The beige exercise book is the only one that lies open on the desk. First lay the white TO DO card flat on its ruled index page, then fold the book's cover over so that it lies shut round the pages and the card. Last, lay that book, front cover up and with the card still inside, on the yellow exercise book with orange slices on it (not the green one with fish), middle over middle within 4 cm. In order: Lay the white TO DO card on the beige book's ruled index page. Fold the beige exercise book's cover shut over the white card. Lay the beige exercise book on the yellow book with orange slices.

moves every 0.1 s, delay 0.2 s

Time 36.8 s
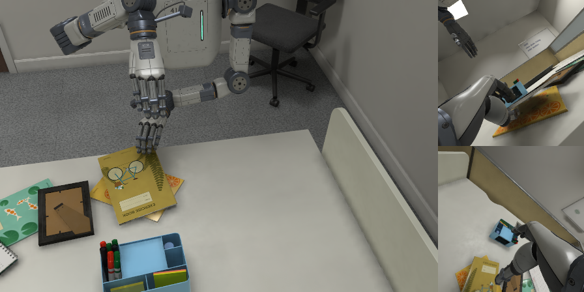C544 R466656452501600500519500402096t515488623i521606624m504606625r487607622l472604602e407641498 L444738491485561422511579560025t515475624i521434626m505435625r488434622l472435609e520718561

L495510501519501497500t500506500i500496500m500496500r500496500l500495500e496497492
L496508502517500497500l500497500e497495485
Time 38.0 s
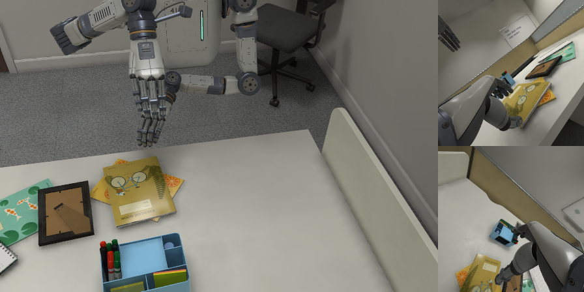C544 R466656452501600500519500402096t515488623i521606624m504606625r487607622l472604602e407642498 L448733499481579442524561575057t515489625i521417626m504417626r487416622l472415609e529715555

L516485502493506502500t500517498i500486499m500482499r500485500l500487494
L507493501496503501500l500490495
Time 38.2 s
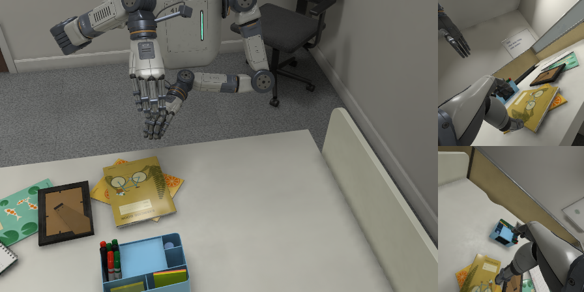C544 R466656452501600500519500402096t515488623i521606624m504606625r487607622l472604602e407642498 L454727499473573437527568568070t515496625i521410626m504412626r487411622l472410609e540713554

Li500493498r500492499l499493496
L500500499m500498500r500496500l499494497
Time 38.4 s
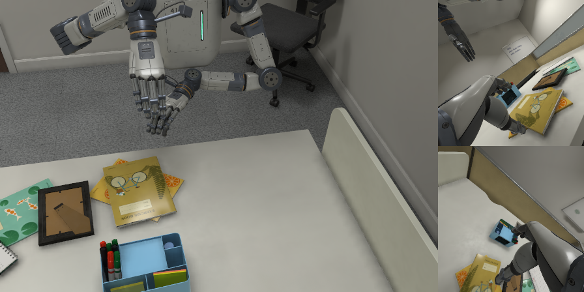C544 R466656452501600500519500402096t515488623i521606624m504606625r487607622l472604602e407642498 L457724500470570435529571564094t515508624i521399625m504398625r487399622l473402605e546711555

Lr500497500
Li500499500
